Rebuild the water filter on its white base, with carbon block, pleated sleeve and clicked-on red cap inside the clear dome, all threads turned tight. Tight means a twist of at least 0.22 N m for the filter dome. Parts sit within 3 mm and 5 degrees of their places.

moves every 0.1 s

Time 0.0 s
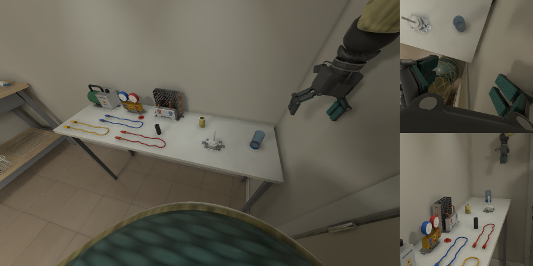C547 R597569344499600500597501476112e537450259

hold
B500500503
B500500510
B500500521
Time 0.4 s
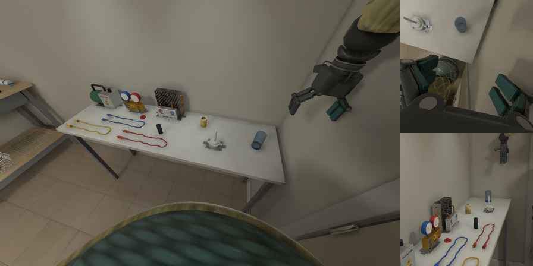C546 R597569344499600500597501476112e537450258

R499500501 B500500532
R498500501 B500500541
B500500550
B500500557
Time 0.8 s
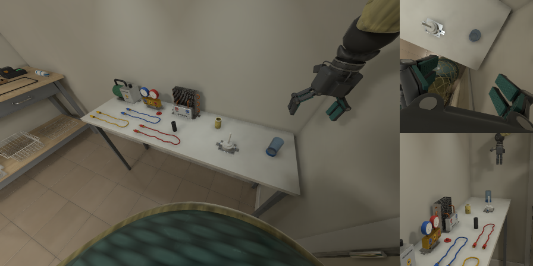C546 R597569344499600500597501476112e538450258

R499500501 B500500564
B500500569
B500500575
R499499500 B500500577
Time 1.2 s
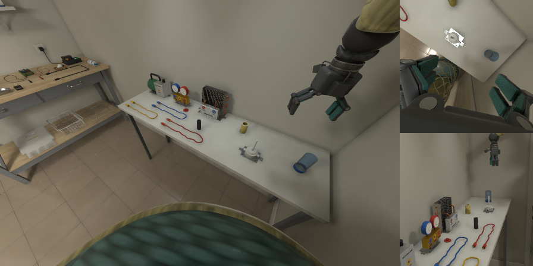C547 R597569344499600500597501476112e538450258

B500500579
B500500578
B500500577
B500500574
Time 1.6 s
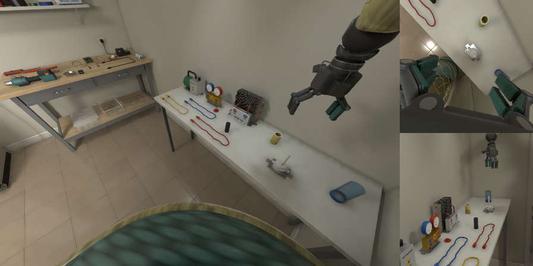C547 R597569344499600500597501476112e538450258

B500500570
B500500564
B500500558
R500500499 B500500550
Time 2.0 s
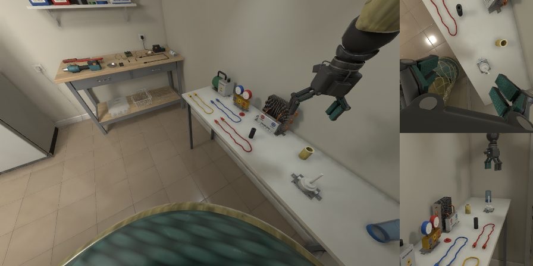C547 R597569344499600500597501476112e538450258

B500500542
R500500499 B500500532
R501500499 B500500522
B500500511
